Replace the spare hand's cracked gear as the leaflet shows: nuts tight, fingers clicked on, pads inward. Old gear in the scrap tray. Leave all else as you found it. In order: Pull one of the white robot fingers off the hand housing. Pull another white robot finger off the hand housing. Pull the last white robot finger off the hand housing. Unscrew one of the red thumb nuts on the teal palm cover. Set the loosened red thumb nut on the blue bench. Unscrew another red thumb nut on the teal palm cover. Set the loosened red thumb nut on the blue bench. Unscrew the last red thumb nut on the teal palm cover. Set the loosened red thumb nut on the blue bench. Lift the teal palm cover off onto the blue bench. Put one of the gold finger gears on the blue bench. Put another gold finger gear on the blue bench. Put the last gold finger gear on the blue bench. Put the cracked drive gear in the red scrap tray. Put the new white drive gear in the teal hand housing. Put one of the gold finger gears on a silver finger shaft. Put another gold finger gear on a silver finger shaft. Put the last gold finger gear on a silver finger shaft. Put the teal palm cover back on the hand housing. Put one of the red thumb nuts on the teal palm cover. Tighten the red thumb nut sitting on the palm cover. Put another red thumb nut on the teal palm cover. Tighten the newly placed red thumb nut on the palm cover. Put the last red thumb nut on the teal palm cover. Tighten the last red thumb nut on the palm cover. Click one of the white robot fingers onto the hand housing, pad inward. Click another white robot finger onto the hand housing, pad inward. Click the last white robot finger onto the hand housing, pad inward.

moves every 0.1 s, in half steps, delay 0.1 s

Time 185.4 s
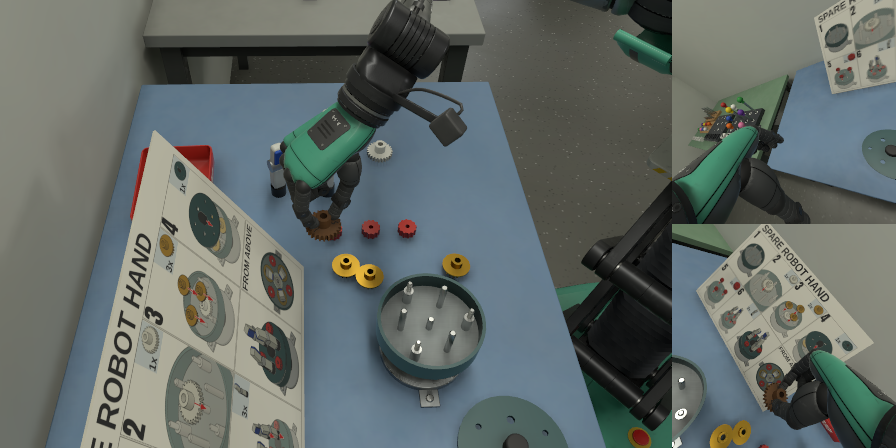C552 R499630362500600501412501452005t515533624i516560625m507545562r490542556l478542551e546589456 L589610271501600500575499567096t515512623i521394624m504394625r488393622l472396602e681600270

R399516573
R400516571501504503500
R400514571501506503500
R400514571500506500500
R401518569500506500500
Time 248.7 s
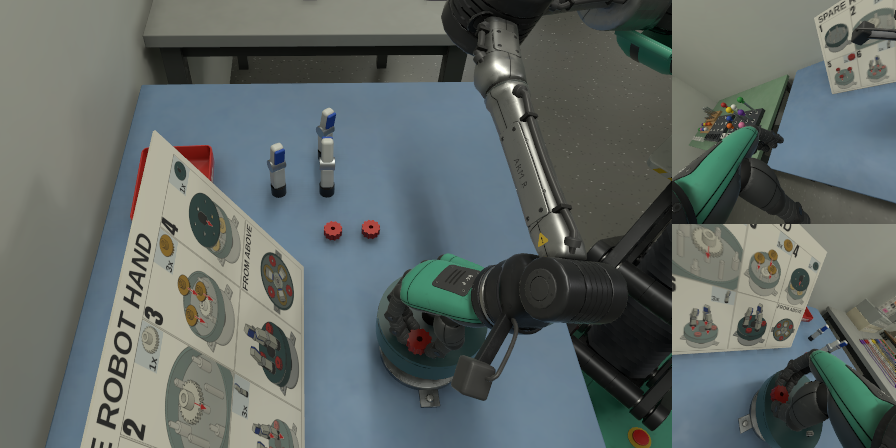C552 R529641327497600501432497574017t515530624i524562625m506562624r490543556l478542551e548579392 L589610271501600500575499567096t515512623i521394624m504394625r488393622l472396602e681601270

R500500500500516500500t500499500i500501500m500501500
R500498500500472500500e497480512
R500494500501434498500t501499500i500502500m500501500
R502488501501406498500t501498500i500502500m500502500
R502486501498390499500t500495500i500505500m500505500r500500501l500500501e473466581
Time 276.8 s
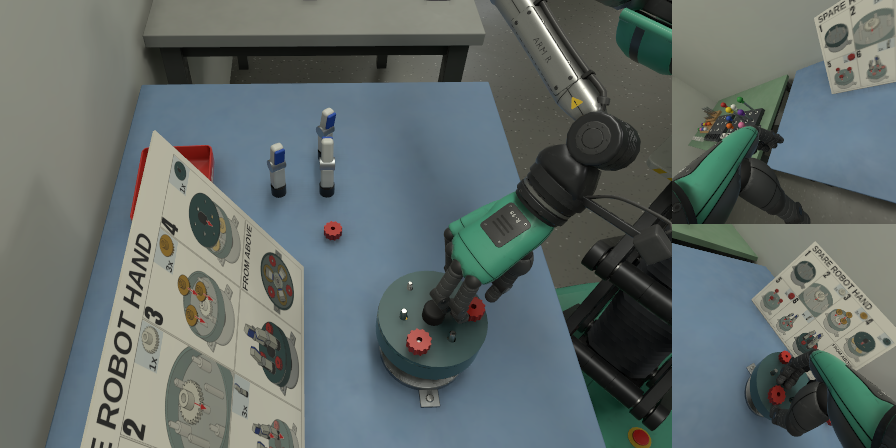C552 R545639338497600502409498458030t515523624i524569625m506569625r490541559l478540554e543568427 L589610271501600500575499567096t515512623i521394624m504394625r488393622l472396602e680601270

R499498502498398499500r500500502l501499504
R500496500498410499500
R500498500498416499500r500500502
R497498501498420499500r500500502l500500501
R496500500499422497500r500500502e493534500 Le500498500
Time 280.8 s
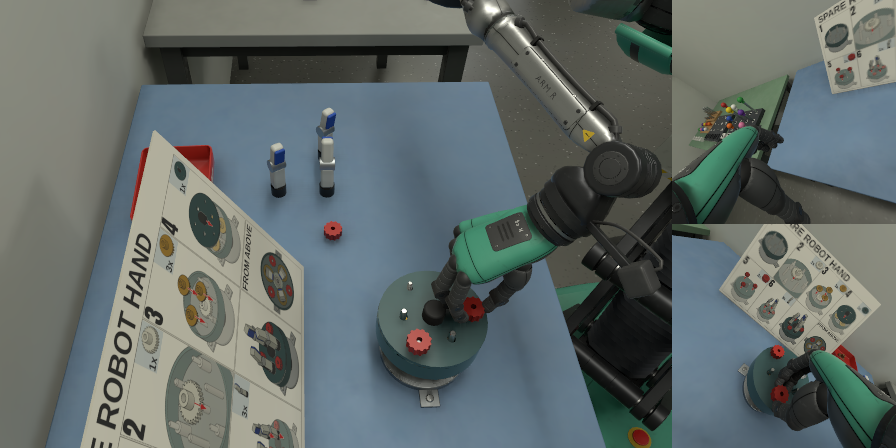C552 R546641337498600499400498500017t514531624i525562625m506563625r490542556l478541552e540580420 L589610271501600500575499567096t515512623i521394624m504394625r488393622l472396602e681601270

R500500500502598501500e533448413
R502498501503570502500t502513496i499493498m500493497e530454437
R502498501503532499500t499500500i501500500m500500501r501499500l500499501e518472469
R500496500501488498500t499499500i500501500m500501500e511468502
R500494500500448500500t499499500i500501500m500501500
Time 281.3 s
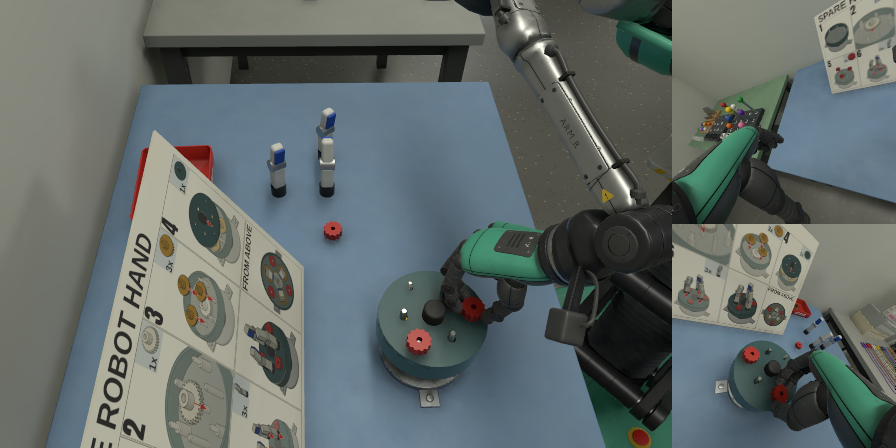C552 R546641337497600500419497558018t515530624i525563626m506564626r490542556l478542551e546571402 L589610271501600500575499567096t515512623i521394624m504394625r488393622l472396602e680601270

R502490501500418500500t500498500i500502500m500502499
R501488503500396500500t500498500i500502500m500502500
R501490503500384500500t500494499i499506499m500506499r499500503l501500501
R501494503500382500500t500496500i499504500m500505500r499499503l500500503e486512617
R499498502498384499500m500502500r500499507l501499503
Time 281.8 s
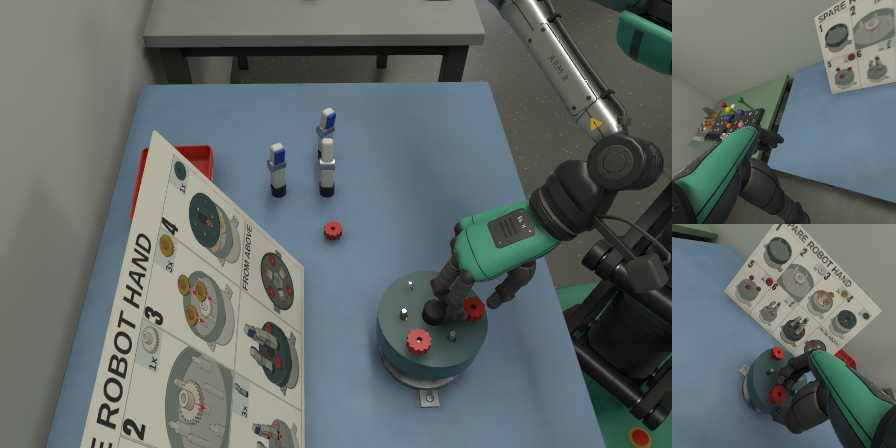C552 R546639337498600501404499473029t515525624i524569625m506569625r490541558l478541552e543568419 L589610271501600500575499567096t515512623i521394624m504394625r488393622l472396602e681601270

R499500502498388499500l501497504e501528605
R499498502497396501500l501498503
R500498500497406501500r500500502l501499503
R497498501498414499500r500500502
R496500500498420499500e501514517
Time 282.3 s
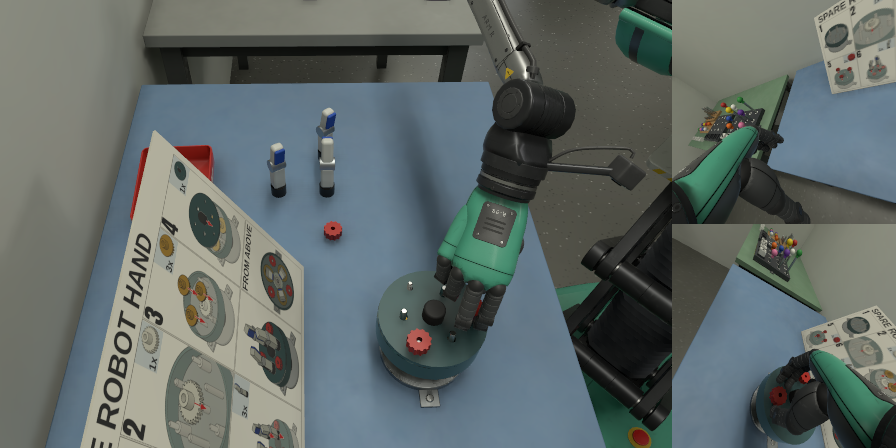C552 R546640338498600502460501408031t514524625i524570626m506570626r491540564l479539557e543574443 L589610271501600500575499567096t515512623i521394624m504394625r488393622l472396602e680601270

R496498500498422499500l500500501e495522504
R497498501499422497500e490550494
R497502501501416498500e485562475
R497502501501404498500l500501501
R498498499501394498500
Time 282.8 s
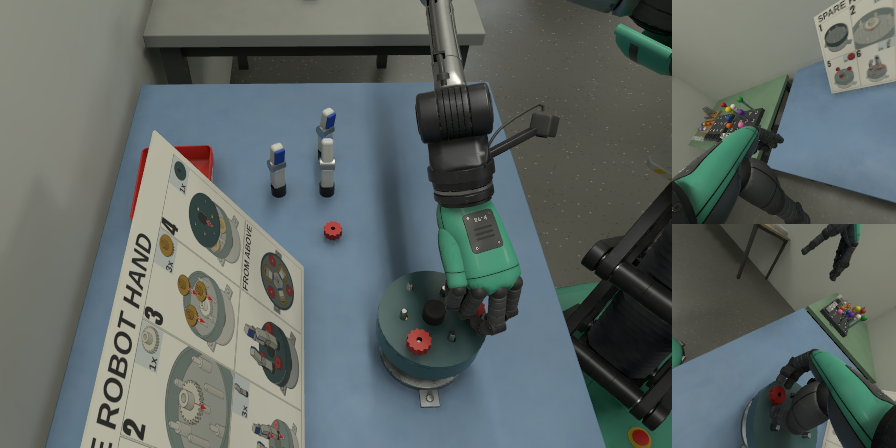C552 R546640338497600502544503410031t514524625i524570626m506570626r491540565l479538559e541584443 L589609271501600500575499567096t515512623i521394624m504394625r488393622l472396602e680601270

R501502498501386498500
R501502498501382498500
R501506498501382498500e503510385
R501510498501386498500t501505500i500495500m500496500e511496391
R501508498503398499500t501506500i500494500m500494500e518492403
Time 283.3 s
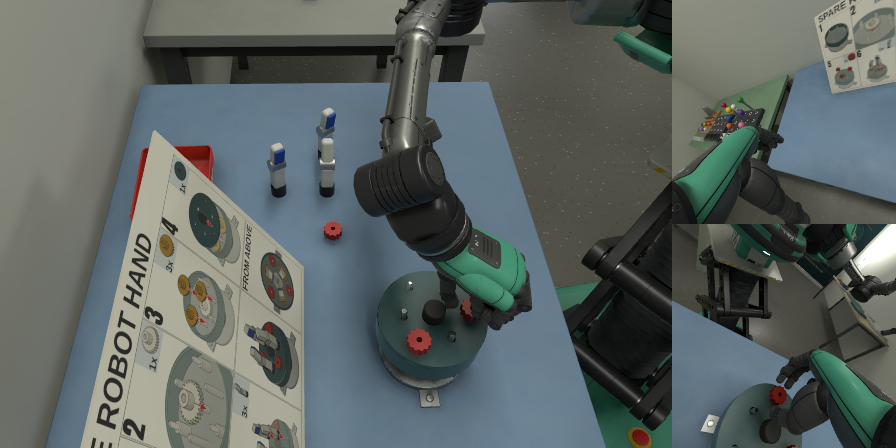C552 R546640338499600501600501495031t514524625i524570626m506570626r491540565l479539560e539590419 L589610271501600500575499567096t515512623i521394624m504394625r488393622l472396602e681601270

R500506500503420502500t500506500i500494500e518494427
R500502500503456502500t500505500i500494500m500494500
R502502501502486501500t500501499i499498499m500499499
Rt501511497i499494498m500495498r499500499l500500499
R499500502t502521493i498490497m500492496r499500497l500500497
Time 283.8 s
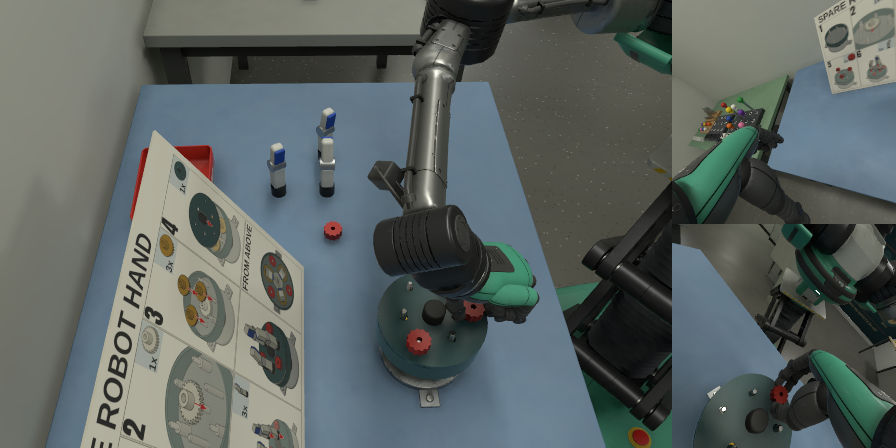C552 R546641338499600502591500541020t515529625i524564626m506563626r491540565l479539560e542589404 L589610271501600500575499567096t515512623i521394624m504394625r488393622l472396602e681601270

Rt502526490i498488496m500489495
Rr500500497l501500497
R500500500500524500500i498487496m500488495r500500497l501501498
R502500501500560500500t503524491l501501498
R501500503499590502500r500501497l500500498e482498578
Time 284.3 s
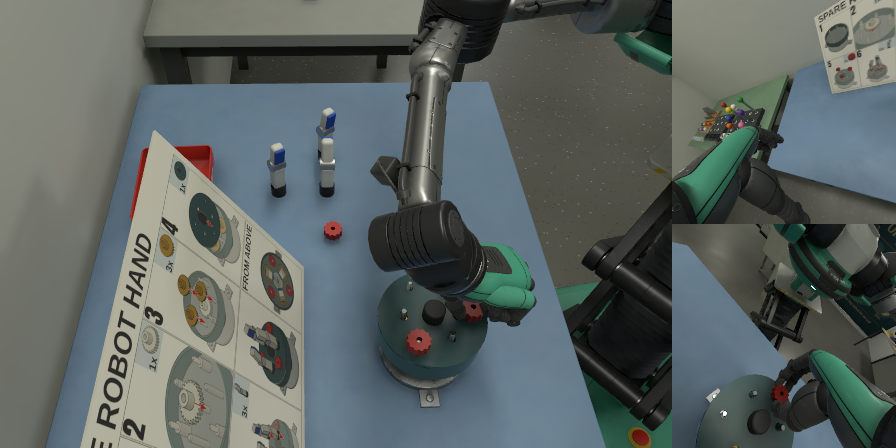C552 R546642338499600502596501529017t515531624i524563625m506563625r490540561l479540556e542589405 L589610271501600500575499567096t515512623i521394624m504394625r488393622l472396602e681601270

R501500503499608502500
R501500503500616500500t503525491r500501497l500500498
R501500503498620499500e499492611
R501500503498616499500
R501500503498608499500r500501498l500501498
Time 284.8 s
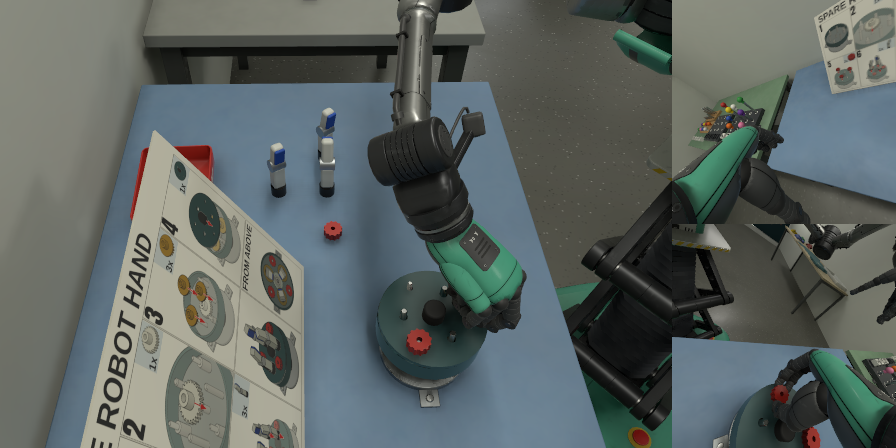C552 R546642338498600503575503434017t515531624i524563626m507563625r490541557l478540553e539588430 L589610271501600500575499567096t515512623i521394624m504394625r488393622l472396602e681601270

R501500503497600501500e515478569
R502500501497592501500
R502500501500588500500
R502500501500586500500
R502500501499584502500
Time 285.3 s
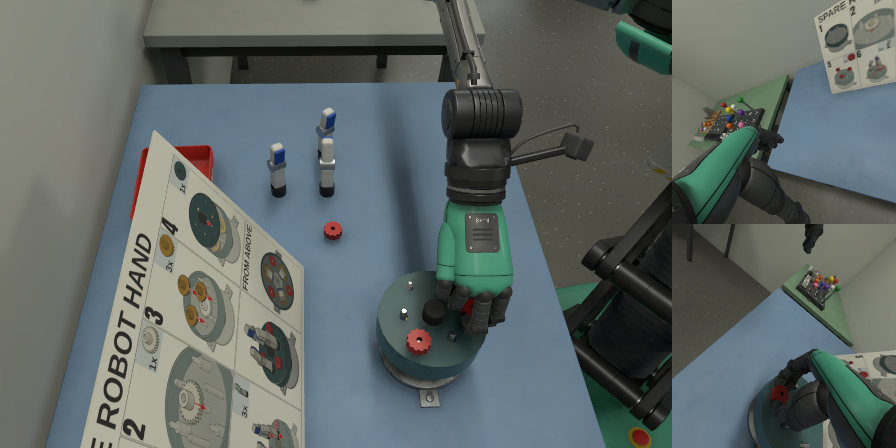C552 R546642338499600502503502400017t514531624i524563626m507563625r490542556l478541551e542583446 L589610271501600500575499567096t515512623i521394624m504394625r488393622l472396602e680601270

R502500501501586503500
R502500501502594501500t505524491r500501500l500501500
R500500500502606501500
R500500500502614501500
R501500498501618503500e497482382
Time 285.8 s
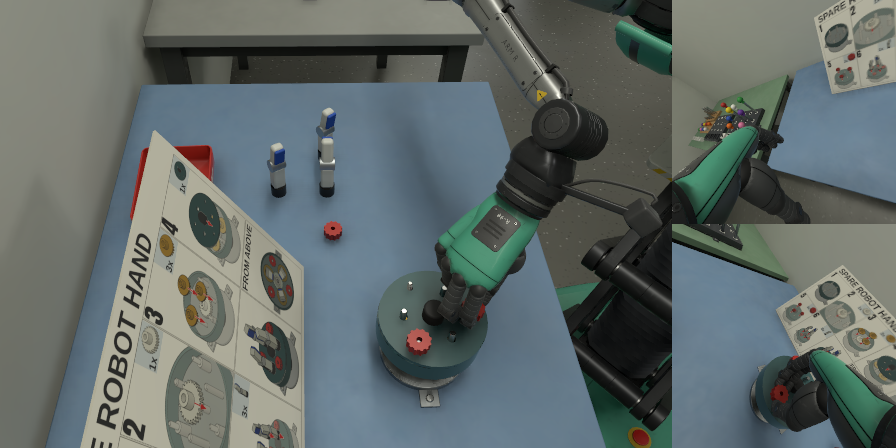C552 R545641338499600500419499442017t516531624i524563626m507563625r490543556l478542551e541581437 L589610271501600500575499567096t515512623i521394624m504394625r488393622l472396602e680601270

R501500498501620503500
R500502500502620501500e515492384
R501500498503610499500e524474400
R501500498503594499500t503523492i498488496m499490496e532458414
R501500498502562501500t501510497i499495498m500495498e527458446
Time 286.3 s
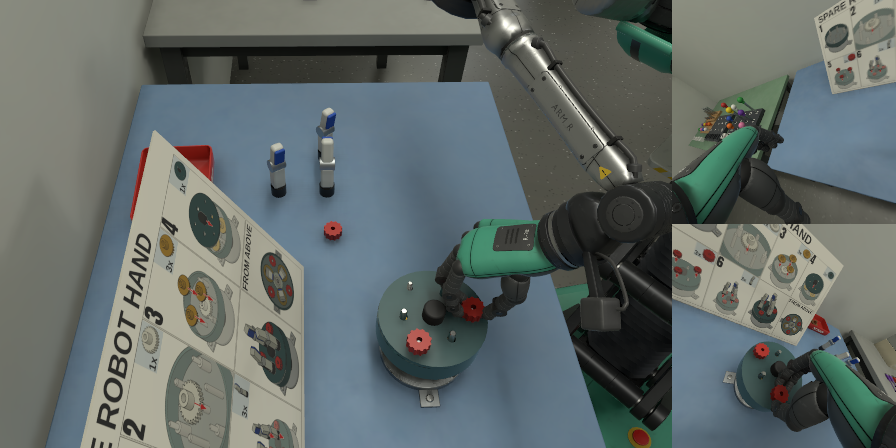C552 R546641337498600500409498541017t516531624i524563626m507563625r490543556l478542551e542576408 L589610271501600500575499567096t515512623i521394624m504394625r488393622l472396602e681600270

Rt500499500i499500500m501500500
R500496500502482501500i500501500m500501500e510470503
R500492500501442498500t500498500i500501500m500501500
R500490500501412498500t500498500i500502500m500502500
R501488503500392500500t500496500i500504500m500503500
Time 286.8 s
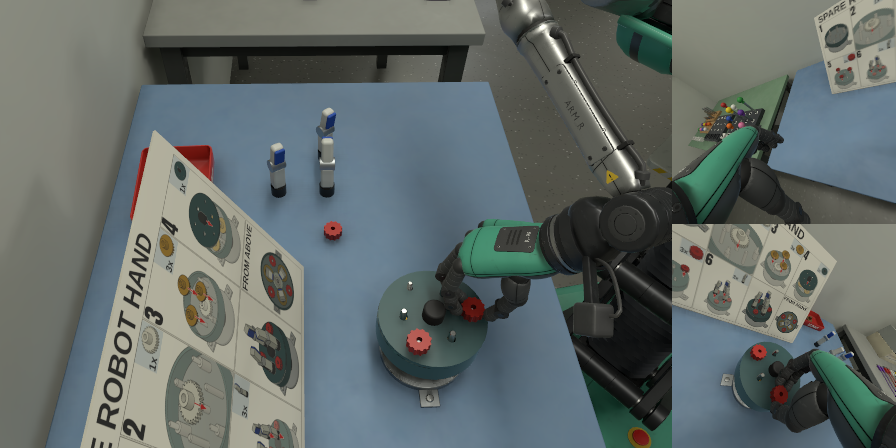C552 R545640337498600501405498532022t516528624i525565626m507566625r490543556l478542551e546568405 L589610271501600500575499566096t515512623i521394624m504394625r488393622l472396602e681601270

R501490503499384502500t500496500i499505500m500505500r500498504l501498502
R501496503500382500500r500499504l500499503e488514614
R501498503500384500500t499498500m500502500r500498507l500499504
R499498502498388499500l500499503e503526602
R499498502498398499500r500500504l501498504
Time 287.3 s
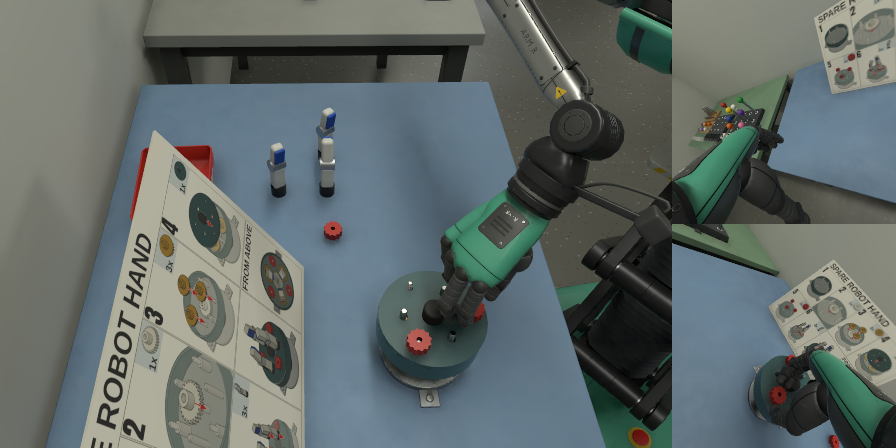C552 R546639338498600502420499441031t516524624i524570626m507571625r490541560l478541554e542570432 L589610271501600500575499567096t515512623i521394624m504394625r488393622l472396602e681601270

R498498499497410498500i500499500r500500502
R497498501497416498500r500500502l501499503
R497500501498420499500
R496500500498422499500r500500501
R496500500500422500500e489550487
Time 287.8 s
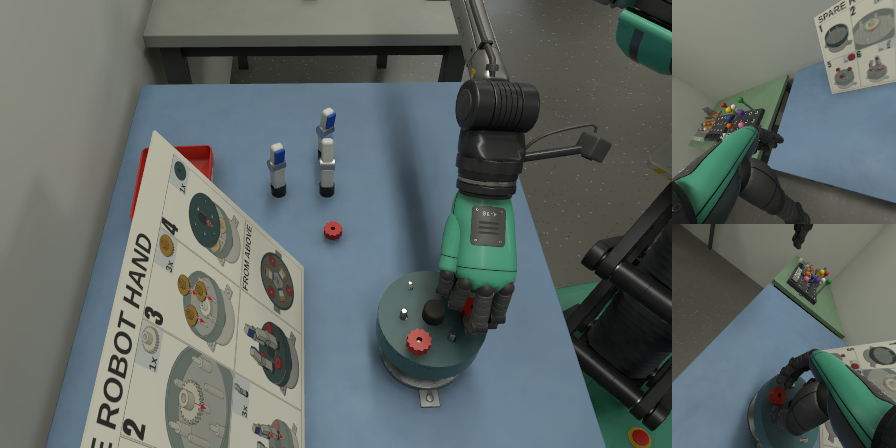C552 R546640338498600502500502400031t515524624i524569626m507570625r490540565l479539559e543577445 L589610271501600500575499567096t515512623i521394624m504394625r488393622l472396602e681601270

R497500501501414498500e484564472
R498502503501402498500
R500500500501392498500
R499498497501384498500
R502502497501382498500e496510389
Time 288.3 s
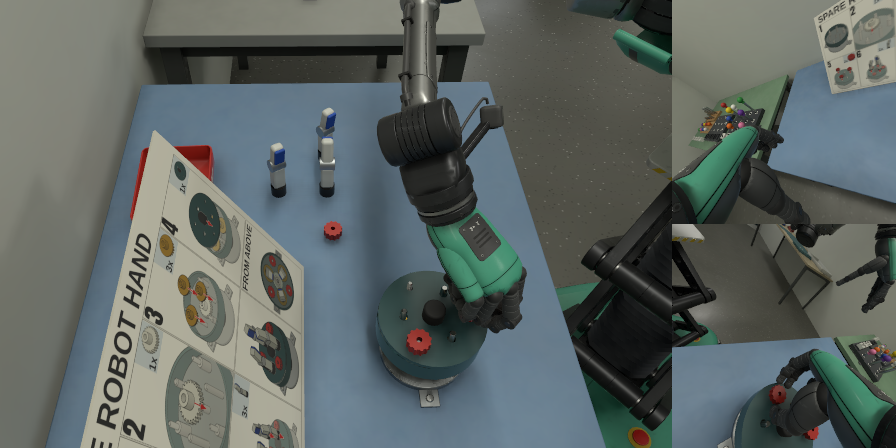C552 R546640338498600502578503438031t515524624i524569626m507570625r490540566l479539559e540588435 L589610271501600500575499567096t515512623i521394624m504394625r488393622l472396602e681601270

R502506497501380498500
R501508498503386499500t500505500i500493500m500495500e515492388
R500510500502400501500e518490406
R500506500502428501500i500493499m500495500e516494437
R500502500503464502500t500504500i500498499m500494500
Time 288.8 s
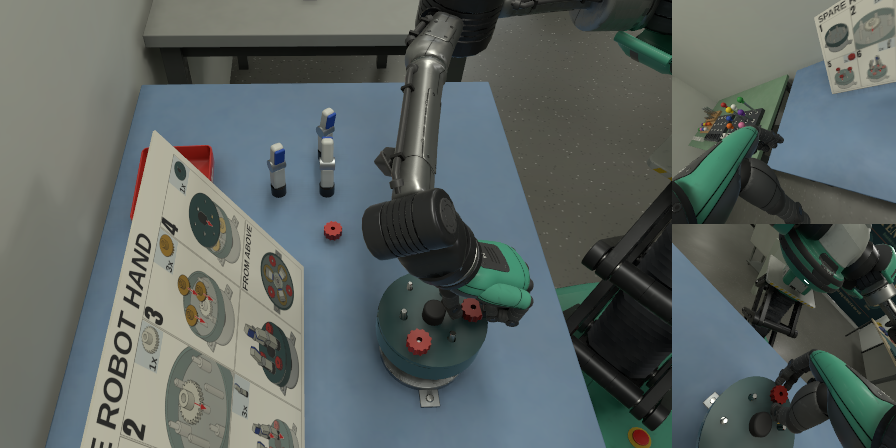C552 R546641338499600501594500533023t515528624i524565626m507566625r490540566l479539559e541589408 L589610271501600500575499567096t515512623i521394624m504394625r488393622l472396602e681601270

Rt500499500
Rt500500499i500498500m500499500
R499500502t501508498i499493499m499495498r500500499l500501500
R499500502500516500500t502519495i498489497m499491496r500500497l500501498
R499500502500548500500t502525492i498486495m499487494l501500497
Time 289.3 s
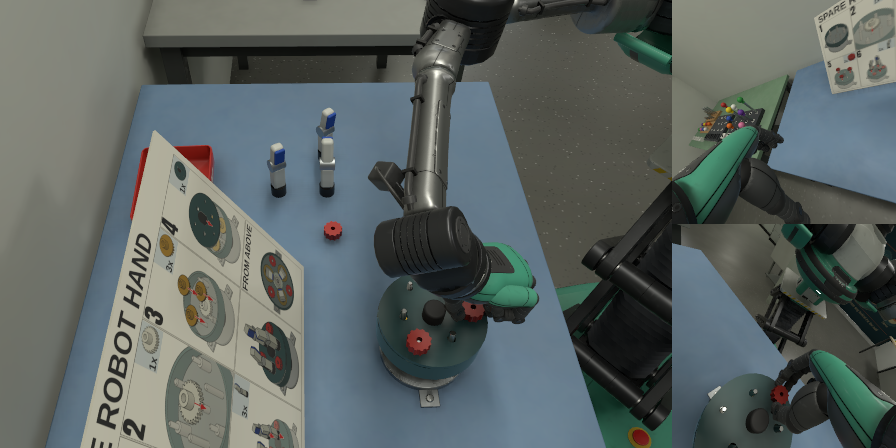C552 R546642338498600502591501542020t515528624i524563626m507564626r490540566l479539559e542589404 L589610271501600500575499567096t515512623i521394624m504394625r488393622l472396602e681601270

R499500502499582502500r500500497l501500497e483500569
R499500502499604502500t503524491i498486495m500487494r500500497l501500498
R499500502500616500500l500500498e489498609
R499500502498620499500r500500497l500500498
R499500502498616499500e506490608
